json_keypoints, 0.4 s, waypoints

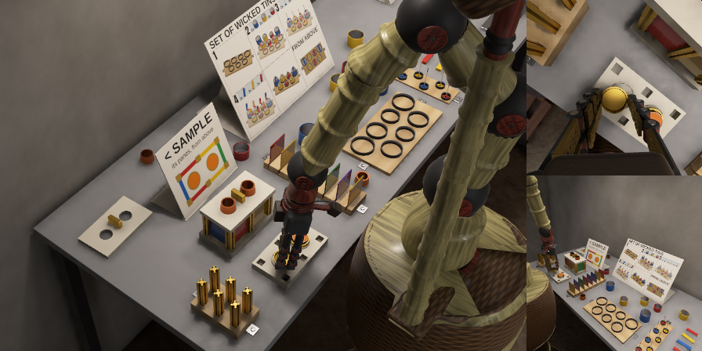R 296 192 63, 8 8 -99, 71 -71 0, 43. Base. Camera -300 985 1398, 44 -52 -74, -75 -66 2
{"arm": {"points": [286.0, 182.2, 181.8, 273.7, 214.3, 62.6, 318.3, 170.0, 62.7]}, "base": [0.0, 0.0, 0.000]}

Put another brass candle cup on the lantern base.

{"arm": {"points": [293.4, 175.7, 178.8, 285.1, 204.8, 59.8, 322.6, 168.0, 59.7]}, "base": [0.0, 0.2, 0.000]}
